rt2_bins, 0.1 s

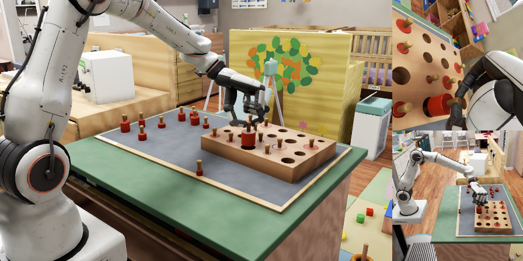R 680 -103 127, -16 -31 -94, 75 -65 9, 2, tips 25 49 154, 26 80 156, 9 64 89, -15 60 80, -31 59 72. Base. Camera -171 -627 494, 70 62 -35, 65 -76 -3

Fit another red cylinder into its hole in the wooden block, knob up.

0 129 128 126 128 128 128 255 128 128 128 128 128 128 128 128 128 128 128 128 128 128 128 128 128 128
